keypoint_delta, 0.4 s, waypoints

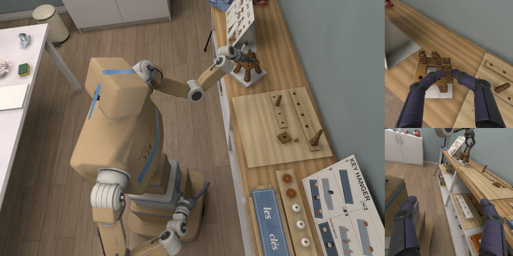R -118 1257 440, 24 33 91, 96 -19 -18, 126, tips 0 -74 146, 0 74 147. L 221 1187 1131, 62 68 40, 64 -15 -75, 10, tips 0 13 145, 0 -14 146. Base. Camera 1381, -8 86 51, 100 9 0

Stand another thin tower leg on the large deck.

R498499503501501499501500499 L499501503493501508506498493t500476487i500534480 B500500501
